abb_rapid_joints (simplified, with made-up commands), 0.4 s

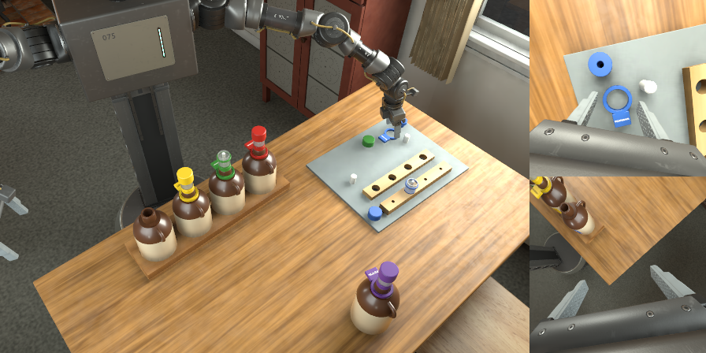R joints 127 39 -133 73 -69 42 -131, 601 -394 389, 6 25 -97, 97 -26 0, 110. L joints 73 66 -123 38 -44 21 -25, 385 825 45, 5 20 -98, 97 -22 0, 68. Torso joints 761. Base. Camera 1336 -128 1234, -59 27 -76, 41 91 0
T_ROB_R: MoveAbsJ [127.1,38.9,-132.6,73.5,-69.1,42.2,-131.2], v10, fine, tool0;
T_ROB_R: g_MoveTo 110.0;
T_ROB_L: MoveAbsJ [72.5,66.2,-123.2,37.5,-43.6,20.8,-24.8], v10, fine, tool0;
T_ROB_L: g_MoveTo 68.4;
Set_torso [761.1];
Set_base [0.0,0.0,0.0];

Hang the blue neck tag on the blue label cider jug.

T_ROB_L: MoveAbsJ [67.8,63.5,-122.7,33.3,-40.8,23.6,-23.3], v60, fine, tool0;
Set_base [0.2,0.0,0.0];
